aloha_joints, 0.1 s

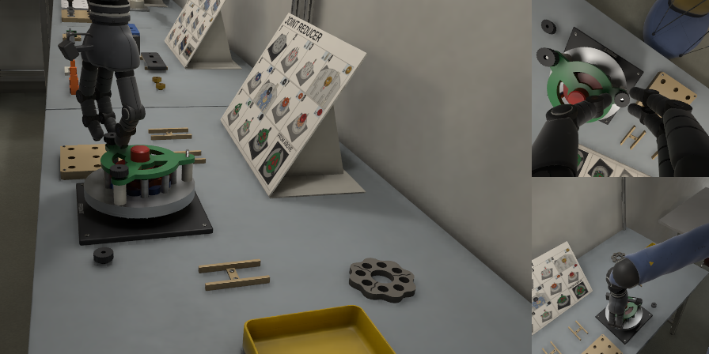R joints -1 131 17 136 -66 38 50, 471 -410 118, 0 0 -100, -18 98 0, 27, tips 0 -26 177, 15 24 178, -15 24 178. Torso joints 410. Base. Camera 141 -1259 450, 56 72 -41, 81 -58 8
[-0.010, 2.295, 0.294, 2.365, -1.145, 0.660, 0.876, 0.18, 0.000, -0.026, 0.177, 0.015, 0.024, 0.178, -0.015, 0.024, 0.178, 0.410, 0.000, 0.000, 0.000]

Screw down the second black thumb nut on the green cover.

[-0.008, 2.309, 0.287, 2.367, -1.133, 0.657, 0.479, 0.18, 0.000, -0.026, 0.176, 0.015, 0.024, 0.178, -0.015, 0.024, 0.178, 0.410, 0.000, 0.000, 0.000]
